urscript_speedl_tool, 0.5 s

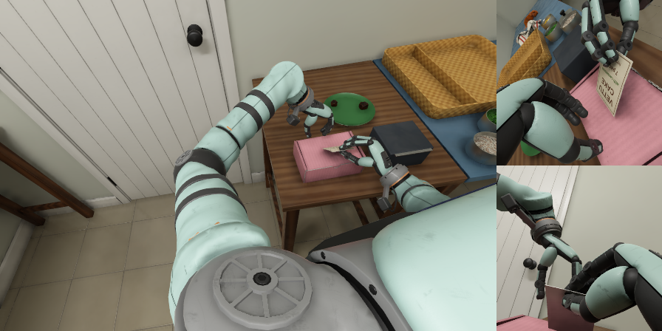R 200 497 409, -76 36 54, 4 -80 60, 0, tips 13 31 103, 18 40 104, 3 41 105. L 144 507 479, -2 100 -2, -98 -2 -19, 30, tips 13 -18 105, 17 -61 105, 3 -60 105. Base. Camera 614, -8 80 60, 100 9 0

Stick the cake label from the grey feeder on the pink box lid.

speedl(in_tool([0.002, 0.020, 0.005, -0.01, 0.00, -0.01]), a=5) # right
rq_move(255) # right
set_thumb([0.000, 0.004, 0.000]) # right
set_index([-0.001, -0.004, 0.000]) # right
set_middle([0.001, -0.002, 0.000]) # right
speedl(in_tool([0.000, 0.000, 0.000, 0.00, 0.00, 0.00]), a=5) # left
rq_move(159) # left
set_thumb([0.000, 0.000, 0.000]) # left
set_index([0.000, 0.000, 0.000]) # left
set_middle([0.000, 0.000, 0.000]) # left
set_base([0.000, 0.000, 0.000])
